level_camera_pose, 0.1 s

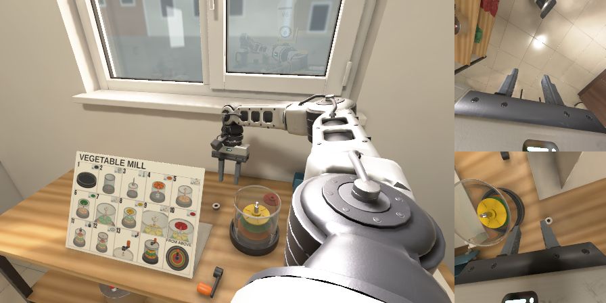R 5 415 558, -7 97 -22, -95 0 32, 41. L -392 236 -167, 0 100 0, 4 0 -100, 49. Base. Head -62 29. Camera 1375, 0 49 87, 100 0 0
R501604390493597478405500532041 L402559208500600500504500400049 B500500500 E500500

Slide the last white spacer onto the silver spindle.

R496612395497599487403500526041
